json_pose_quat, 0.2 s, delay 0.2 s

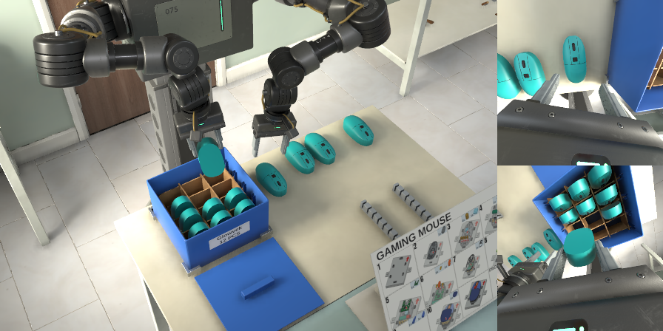R 458 -118 1093, 0 13 -99, -18 -98 -12, 54. L 410 83 943, -1 -14 -99, -19 -97 14, 75. Base. Camera 1392 -441 2078, -62 29 -73, 44 90 -2
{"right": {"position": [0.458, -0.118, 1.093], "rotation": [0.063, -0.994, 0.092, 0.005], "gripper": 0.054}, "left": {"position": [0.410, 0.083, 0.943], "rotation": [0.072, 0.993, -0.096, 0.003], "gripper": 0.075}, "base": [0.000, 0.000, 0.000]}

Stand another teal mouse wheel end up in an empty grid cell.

{"right": {"position": [0.463, -0.142, 1.063], "rotation": [0.000, -0.999, -0.037, -0.001], "gripper": 0.044}, "left": {"position": [0.409, 0.081, 0.914], "rotation": [0.002, 0.999, 0.054, -0.002]}}
